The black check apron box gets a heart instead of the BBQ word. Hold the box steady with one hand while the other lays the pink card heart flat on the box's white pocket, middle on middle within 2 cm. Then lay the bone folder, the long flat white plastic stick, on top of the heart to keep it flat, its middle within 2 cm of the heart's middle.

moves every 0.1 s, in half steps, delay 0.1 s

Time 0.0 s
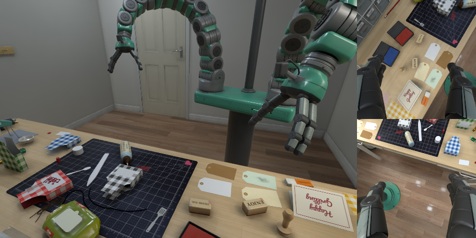C524 R435532480504586450400505500126t500425646i512574647m488574647e479446549 L552548343450585485485509599126t500575645i512426647m488426647e619456397

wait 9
R503502497 L498500499
R515510483500502500500t500506500i500494500m500494500 L492504498500498500500
R528518466500504500500t500512500i500489500m500489500 L483508495
R543528447498506501500t500511500i500489500m500489500 L475512493499496502500
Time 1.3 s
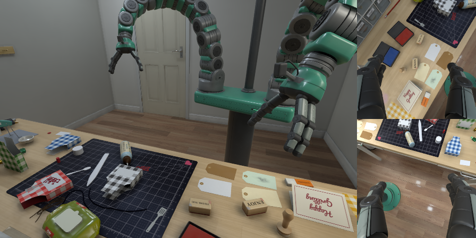C524 R437533478504587450400505501125t500429646i512570647m488570647e479446549 L551549342450585484485509598126t500575645i512426647m488426647e618457397

R555536434498508501500t500509499i500490499m500490499 L469514492499494502500
R561538427498510501500t500507500i500489500m500489500 L463516490499494502500
R565542426498510499500t500506500i500489500m500489500 L456518488499494502500
R563540426496510501500t500506500i500488500m500488500 L452520487499492502500
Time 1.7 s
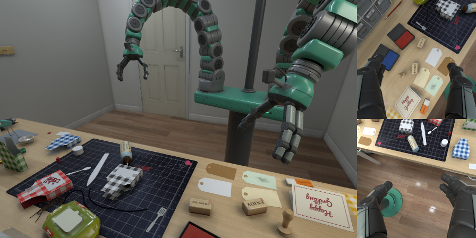C524 R448541464500586449400504507098t500441646i512556647m488556647e484446540 L544552341450585483481508598126t500575645i512426647m488426647e613459395

R563540424496508501500t500506499i500489498m500489498 L450522485501490502500
R562538423496508501500t500507500i500489494m500489494 L450522485501490504500
R563540424496510501500t500508500i500488488m500488488 L450522487499492504500
R565540424496510501500t500509499i500487486m500487486 L452520487499492504500
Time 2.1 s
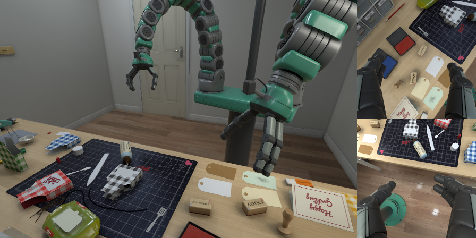C524 R462551446496585447401504514072t500450646i512539641m488539641e490449523 L532557337450584480474507596126t500575645i512426647m488426647e601464392

R563538424496510501500t500509495i500489490m500489490 L450522487499492502500
R563540424496508501500t500509492i500490495m500490495 L450524487499492502500
R563542424498508501500t500509488i500492498m500492498 L450524487499492502500
R563542424498510501500t500511488 L450522487499490504500
